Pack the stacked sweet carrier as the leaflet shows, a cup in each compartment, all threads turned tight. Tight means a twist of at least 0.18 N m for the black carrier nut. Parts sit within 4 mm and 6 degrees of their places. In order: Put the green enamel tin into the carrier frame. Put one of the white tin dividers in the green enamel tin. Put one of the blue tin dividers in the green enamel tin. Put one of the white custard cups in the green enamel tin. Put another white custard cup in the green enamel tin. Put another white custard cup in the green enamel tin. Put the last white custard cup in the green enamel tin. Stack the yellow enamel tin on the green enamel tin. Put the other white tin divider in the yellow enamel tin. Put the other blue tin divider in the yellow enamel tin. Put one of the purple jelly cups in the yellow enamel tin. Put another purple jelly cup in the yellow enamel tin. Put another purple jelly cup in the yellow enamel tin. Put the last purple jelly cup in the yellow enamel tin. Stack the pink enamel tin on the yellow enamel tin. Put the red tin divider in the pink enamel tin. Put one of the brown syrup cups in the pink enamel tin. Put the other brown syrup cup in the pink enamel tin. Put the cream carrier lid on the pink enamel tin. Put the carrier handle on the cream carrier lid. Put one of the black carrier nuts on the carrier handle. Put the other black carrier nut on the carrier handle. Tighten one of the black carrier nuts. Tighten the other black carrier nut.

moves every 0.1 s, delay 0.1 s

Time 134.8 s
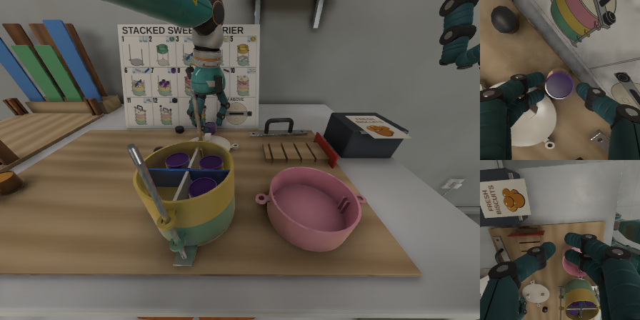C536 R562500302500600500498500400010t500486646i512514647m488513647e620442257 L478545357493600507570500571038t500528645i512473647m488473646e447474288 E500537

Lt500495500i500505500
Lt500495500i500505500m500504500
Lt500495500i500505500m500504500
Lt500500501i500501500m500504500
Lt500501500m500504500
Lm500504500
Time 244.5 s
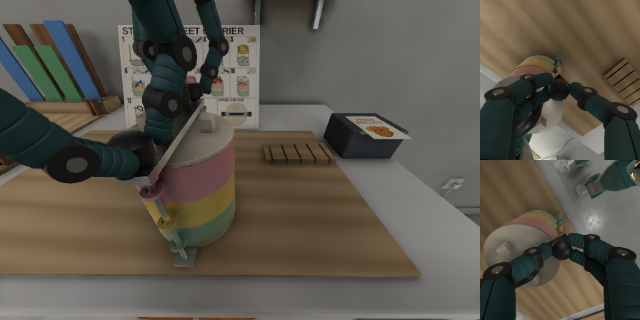C536 R483510272500600500445500417016t500484644i512515645m488518646e555449288 L483509308500600500580500560019t500519646i512483647m488482647e412454284 E500537

R500499498500559500500t500508497i500496499m500492498 L501500499500559500500t500492497i500505498m500507497
R499500498500559500500t500510496i500495498m500490497e499489498 L501499498500559500500i500505498m500508497
R499500499500559500500 L501499498500559500500t500492497m500508498
R499499499500560500500t500509497i500495499m500491498 L500499498500559500500t500491497i500505499
R499499499500556500500i500496499 L500499498500556500500
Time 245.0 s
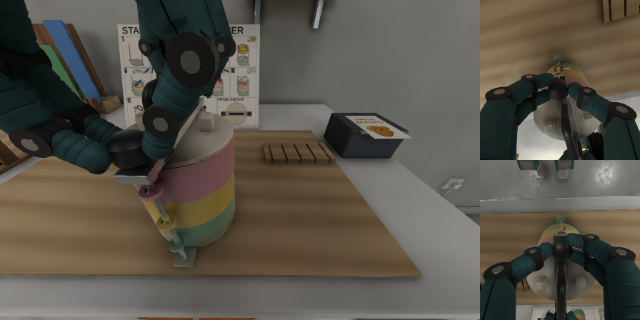C536 R483510271500600500400500509016t500483644i512515645m488518646e555444288 L483509308500600500591500458016t500517645i512485646m488482647e413456284 E500537

R499500500500535500500 L500500499500535500500
Rt500508497m500492497 L500500500500512500500
R500500500t500507497i500497499 L499499500500502500500t500493498i500504499m500507498
R500500500500500500500m500493498 Lt500494498i500503499
Rt500506498 Lt500495498i500502499m500505498
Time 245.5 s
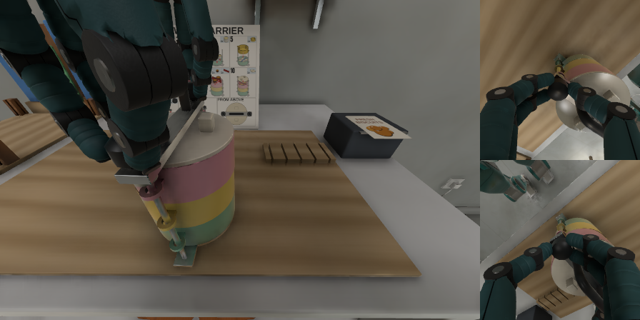C536 R483510271500600500419500559016t500483645i512515645m488518646e554442287 L483509308500600500556500417016t500517645i512485646m488482647e413457284 E500537

R500500500500502500500t500505498i500498499m500495498 L500500500500502500500t500496499m500504499
R500500500500514500500t500502500i500499500m500498500 L500500499500513500500t500499500i500501500m500501500
R500500500500520500500t500499500i500501500m500501500 L499500499500520500500t500501500i500499500m500499500
R500500500500493500500t500498500i500502500m500502500e500498499 L500500500500494500500t500502500i500498500m500498500
R501500500500460500500i500502500 L500500501500460500500t500503500i500497500m500497500
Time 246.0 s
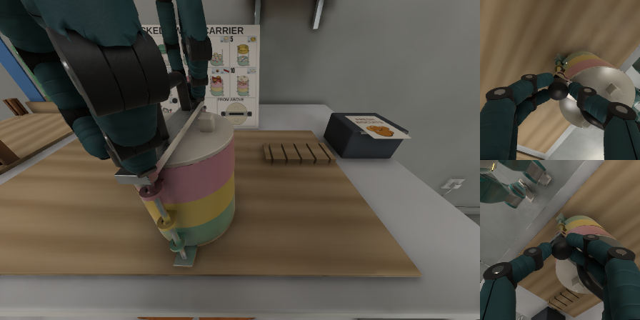C536 R483510271500600500430500571018t500482645i512515646m488519647e554442287 L483508307500600500542500409018t500519646i512484646m488482647e413457284 E500537

R501500500500444500500 L500500501500444500500m500497500
R501500500500441499500 L500500501500441500500e500494500
R501500501500441500500 L499500502500440500500i500498500
R501500502500441500500 L499500502500440500500m500500499
R501500501500440500500e501505501 L499500501500441500500
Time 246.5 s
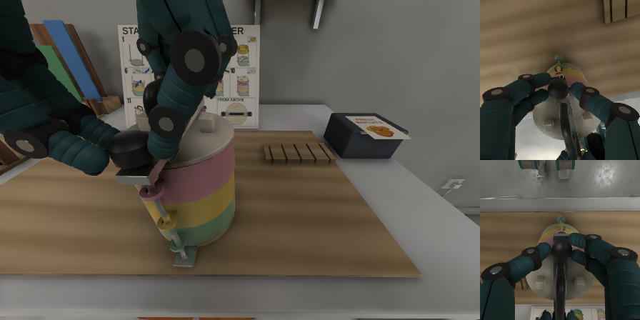C536 R483510272500600500401500485021t500481645i512518646m488520646e555446288 L483509308500600500598500481024t500521646i512481646m488478647e413455284 E500537

R500500501500444500500 L499499500500445500500i500499500
R500500501500466500500 L499500500500465500500
R500500500500488500500m500499500
Lm500501500
hold
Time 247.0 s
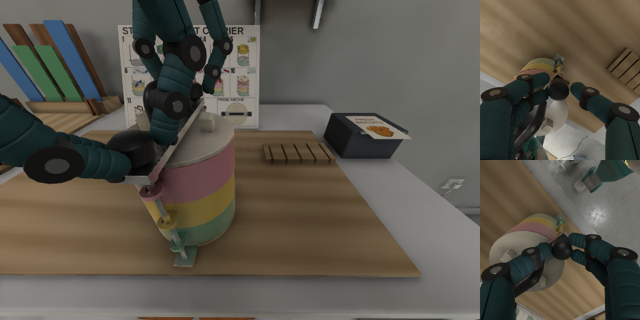C536 R483510272500600500438500421021t500481645i512518646m488520646e556448288 L483509308500600500584500554025t500521646i512480646m488479646e413454284 E500537

R500500500501498500500t500502501i500498501m500501500 L500500500500498500500t500496500i500504500m500504500
R500500500501486500500t500505499i500497500m500495499 L500500500500486500500m500504500
R500500500500480500500t500510496i500494498m500491497 L500500500500480500500t500498499i500501500m500500501
R500500500499507500500t500508497m500492498 L500500500500507500500t500494498i500503499m500504499
R500500499500540500500t500509497i500494498m500492498 L501500499500540500500t500489495i500507497m500508497
